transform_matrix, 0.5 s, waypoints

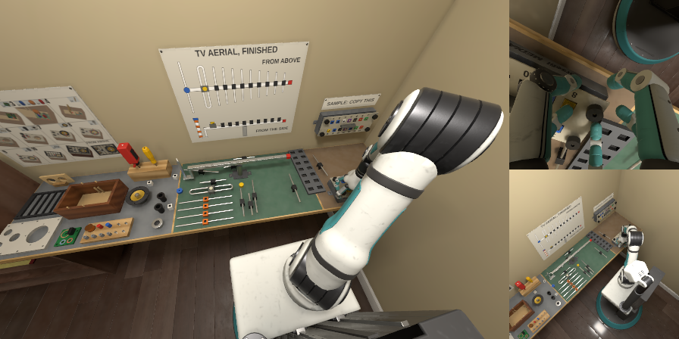R 337 -348 69, 0 0 -100, 49 87 0, 69, tips 0 -40 147, 38 -12 147, 24 33 147, -25 40 148, -38 -12 147. Base. Camera 16 167 758, 63 -15 -77, -23 -97 0
matrix: -0.872 0.489 -0.001 0.337 0.489 0.872 0.000 -0.348 0.001 -0.001 -1.000 0.069; gripper: 0.069; thumb: 0.000 -0.040 0.147; index: 0.038 -0.012 0.147; middle: 0.024 0.033 0.147; ring: -0.025 0.040 0.148; little: -0.038 -0.012 0.147
base: 0.000 0.000 0.000

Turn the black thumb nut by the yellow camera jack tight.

matrix: -0.872 0.490 0.000 0.337 0.490 0.872 0.000 -0.359 0.000 0.000 -1.000 0.069; gripper: 0.065; index: 0.039 -0.013 0.147; middle: 0.024 0.032 0.147; ring: -0.024 0.033 0.147
